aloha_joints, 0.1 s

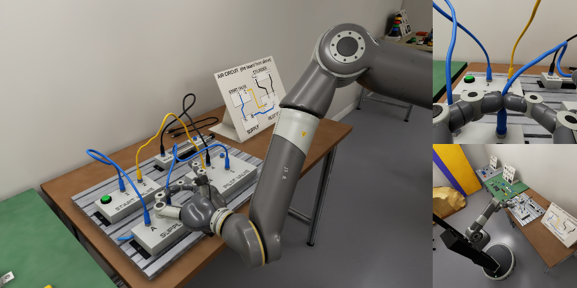R joints 3 71 35 100 63 -111 92, 782 131 123, 94 -34 -7, -34 -94 0, 0, tips 0 -13 159, 30 95 176, 0 7 161, -30 101 174. Torso joints 780. Base. Camera 445 615 590, 33 -80 -50, -92 -38 -1
[0.050, 1.245, 0.609, 1.751, 1.104, -1.943, 1.603, 0.00, 0.000, -0.013, 0.159, 0.030, 0.095, 0.176, 0.000, 0.007, 0.161, -0.030, 0.101, 0.174, 0.780, 0.000, 0.000, 0.000]

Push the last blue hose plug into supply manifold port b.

[0.050, 1.244, 0.609, 1.752, 1.105, -1.945, 1.603, 0.00, 0.000, -0.006, 0.153, 0.030, 0.109, 0.168, 0.000, -0.003, 0.153, -0.030, 0.114, 0.165, 0.780, 0.000, 0.000, 0.000]
